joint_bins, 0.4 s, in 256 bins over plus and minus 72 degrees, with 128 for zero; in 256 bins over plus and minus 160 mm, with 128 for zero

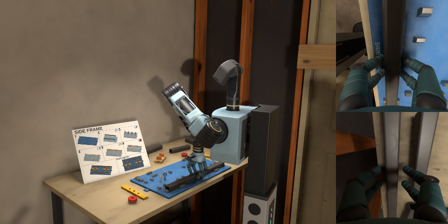R joints 110 102 -118 86 -94 81 87, 327 -614 897, -1 0 -100, 20 98 0, 44, tips 19 -30 131, 19 30 131, -19 30 132, -19 -31 131. L joints 128 -11 -127 125 -73 36 103, 241 -20 881, 0 0 -100, 98 -20 0, 25, tips 19 22 130, 19 -20 131, -19 -20 131, -19 21 131. Torso joints 704. Base. Camera -427 1378 1531, 51 -84 -19, -85 -52 1

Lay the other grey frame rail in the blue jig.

125 126 124 126 130 121 128 67 128 136 128 128 121 128 128 120 128 128 134 128 128 128 128 128 128 128 128 23 128 129 129 128 128 128 128 128 128 128 128 128 128 128 128 128
